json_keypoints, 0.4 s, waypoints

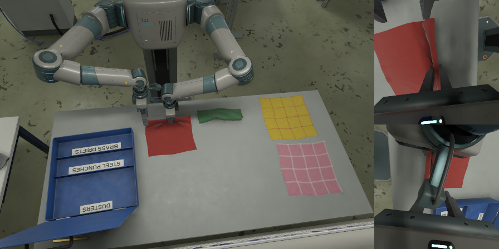R 522 -101 981, 27 0 -96, 96 0 27, 51. L 498 28 898, 4 0 -100, -100 0 -4, 16. Base. Camera 1105 12 2045, -45 8 -89, 11 99 4
{"right": {"points": [490.1, -101.7, 1096.7, 488.0, -101.2, 971.6, 556.2, -101.4, 990.4]}, "left": {"points": [492.8, 27.8, 1017.8, 479.7, 27.7, 897.1, 515.7, 27.7, 898.6]}, "base": [0.0, 0.0, 0.000]}

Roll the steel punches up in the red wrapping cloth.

{"right": {"points": [481.5, -97.5, 1094.5, 485.1, -97.4, 969.0, 554.9, -97.1, 992.7]}, "left": {"points": [517.6, 27.2, 1028.0, 484.4, 27.9, 911.9, 512.0, 27.8, 907.4]}}
